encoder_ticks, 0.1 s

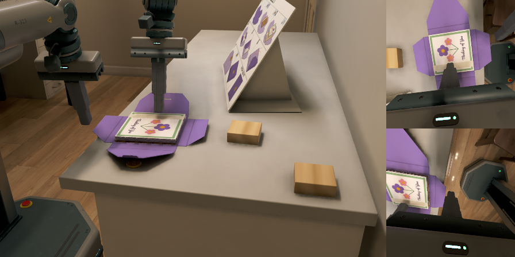R joints 88 54 -89 133 92 -77 -14, 445 -179 860, -1 24 -97, -100 -5 -1, 0. L joints 117 2 -130 91 -50 41 156, 600 -95 864, 1 -26 -96, -100 -5 0, 0. Torso joints 603. Base. Camera 848 -934 1224, -17 88 -44, 98 18 -2
3049,2659,1040,3566,3090,1172,1891,0,3378,2072,566,3083,1479,2513,3827,0,603,0,0,2048

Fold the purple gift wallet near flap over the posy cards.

3036,2653,1034,3561,3073,1179,1891,0,3370,2066,562,3078,1476,2507,3828,0,603,0,0,2048
